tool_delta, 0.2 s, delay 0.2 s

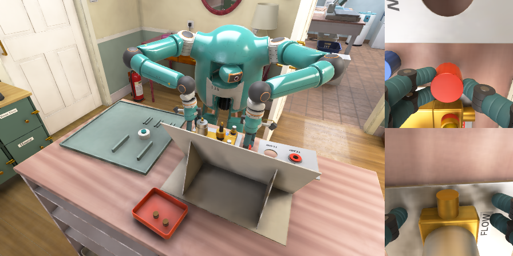R 19 586 742, 16 99 -4, 35 -2 94, 87, tips 0 -52 146, 12 52 146, -12 51 146. L 222 546 612, 0 100 -1, -41 -1 -91, 24, tips 0 21 145, 12 -21 146, -12 -20 146. Base. Camera 1460, 1 60 80, 100 -1 0

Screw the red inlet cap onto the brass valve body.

R502501511502500500499t500501500i500499502m500500500 L447507437500500498485t500486495i500512496m500513496 B500500500
